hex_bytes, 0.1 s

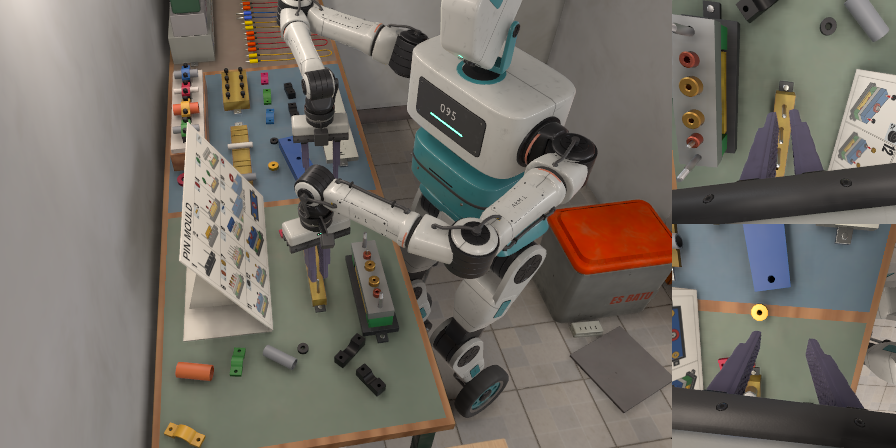R -36 1001 1116, 1 100 0, 100 -1 9, 58. L -39 1015 811, 0 100 0, -91 0 -41, 16. Base. Camera 1110, 0 73 69, 100 0 0

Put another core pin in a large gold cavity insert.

9147AC83F80C7F578E7E6800800800800800800E0B800800800
